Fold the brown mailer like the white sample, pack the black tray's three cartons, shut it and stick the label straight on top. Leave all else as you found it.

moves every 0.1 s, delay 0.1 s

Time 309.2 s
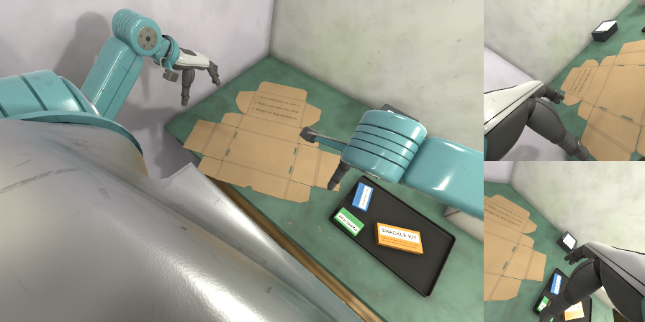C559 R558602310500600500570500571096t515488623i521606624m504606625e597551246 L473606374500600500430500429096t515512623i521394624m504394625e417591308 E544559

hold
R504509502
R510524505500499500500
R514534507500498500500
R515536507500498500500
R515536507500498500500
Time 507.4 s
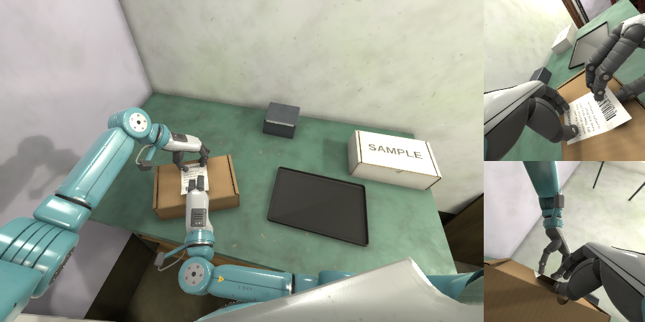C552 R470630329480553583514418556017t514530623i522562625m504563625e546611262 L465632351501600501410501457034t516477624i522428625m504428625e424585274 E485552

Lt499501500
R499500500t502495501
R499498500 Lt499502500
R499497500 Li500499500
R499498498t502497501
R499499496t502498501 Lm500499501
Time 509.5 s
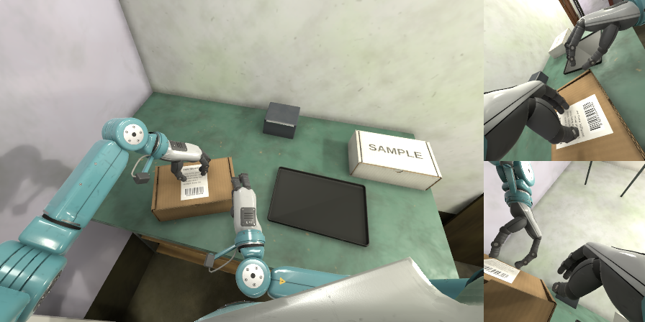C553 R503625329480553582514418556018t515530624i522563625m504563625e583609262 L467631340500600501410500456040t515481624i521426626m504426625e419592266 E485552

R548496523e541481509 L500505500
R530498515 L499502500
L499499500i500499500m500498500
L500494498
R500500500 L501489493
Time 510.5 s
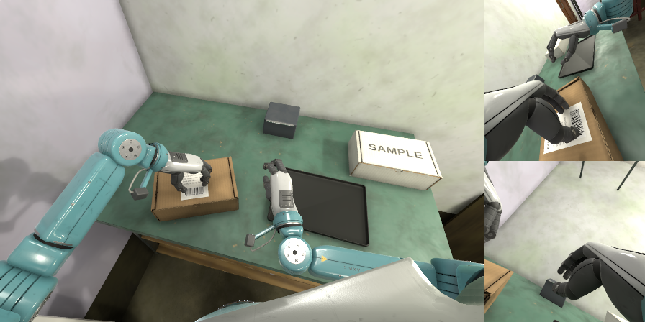C552 R519624337481553583514418556018t515530624i522563625m504563625e594603265 L469630331500600501410500456040t515481624i521426626m504425625e416595260 E485552

L500509501
hold
hold
hold
Lm500499501
hold
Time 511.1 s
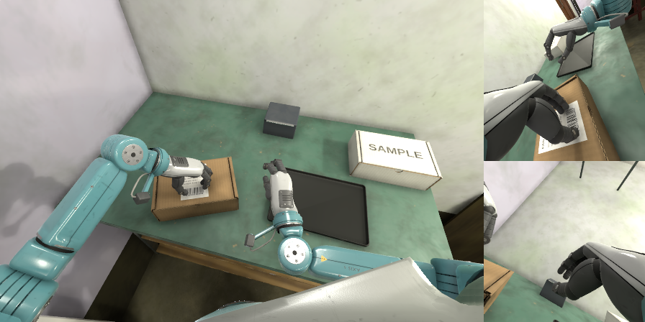C553 R519624337481553583514418556018t515530624i522563625m504563625e594603264 L469632331501600501410501456040t515481624i521426625m504427625e416596259 E485552

L500504500t501500500i501499500
L500508500
L500509499
L499509499m499497501
Lt501499500
Li500499500
Lt501498500
Lm500496501
hold
Rt500494500i499506500m500506500 L499504499t501505500i500492500m500489501
Rt500489500i499512500m500512500 L499496499t501512501i499485500m499481501
Rt500485500i500515500m500515500 L499485500500498499500t501518500i499480499m500477500
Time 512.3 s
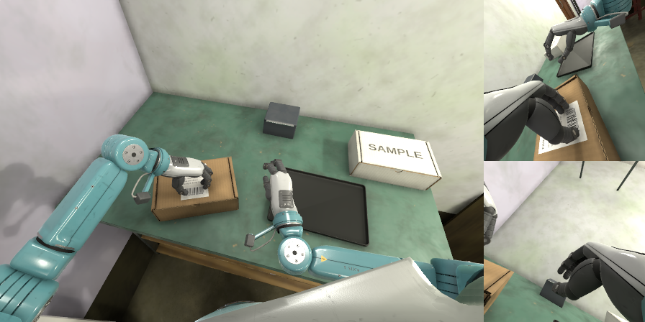C553 R519624337481553583514418556024t515527624i521566625m504566625e594603264 L469632331500600501410500456045t516483624i521422625m504423625e416596259 E485552

R500500500t500489500 L497474501502496496500t500511500i500489500m500485499
L491468502504493493500i500498500m500499499
L484467503506490490500t499500500m500505500
L478468505507487488500
L473471507508487488500i500502500
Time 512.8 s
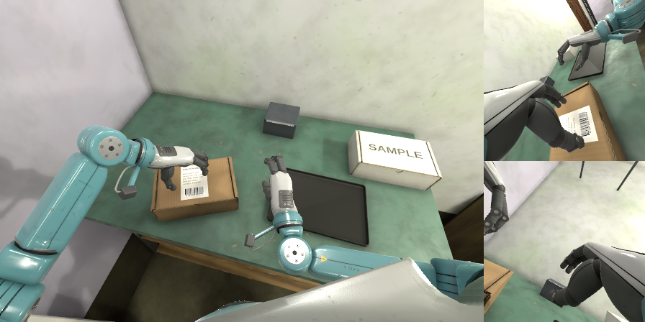C553 R519624337481553583514418556049t515515625i521579625m504579625e594603264 L465618332511599508417514446072t515496624i521409625m504409625e410596255 E485552

L469475509509487489500i500501500
L465478510509487489500m500501500
L471484508507490492500
L484493504503495496500
hold
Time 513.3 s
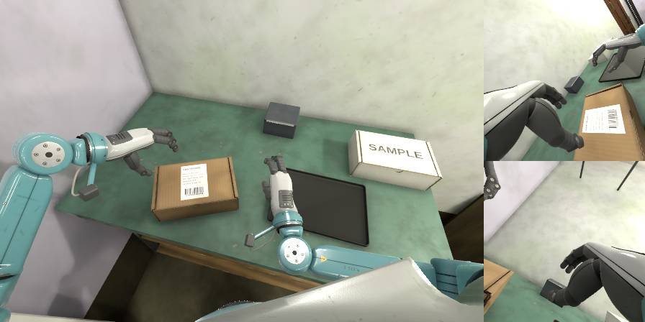C553 R519624337481553583514418556050t515514625i521579625m504579625e594603264 L450606337525593525434536434071t515496625i521411625m504410625e404596247 E485552

hold
hold
hold
hold
hold
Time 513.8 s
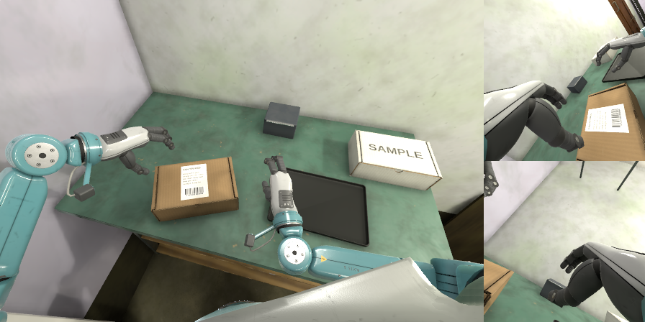C553 R519624337481553583514418556050t515514625i521579625m504579625e594603264 L449606337526593525434536434071t515496625i521411625m504410625e404596247 E485552

hold
hold
hold
hold
hold
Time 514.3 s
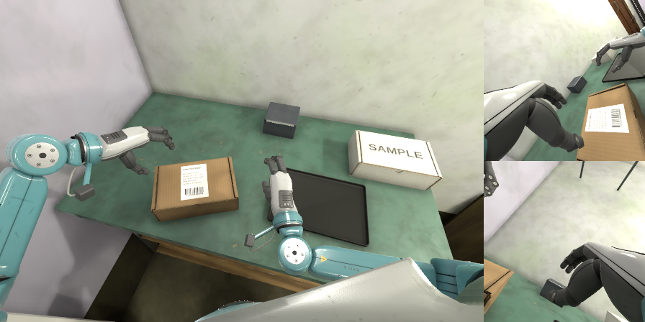C553 R519624337481553583514418556050t515514625i521579625m504579625e594603264 L450606337525593525434536434071t515496625i521411625m504410625e404596247 E485552

done
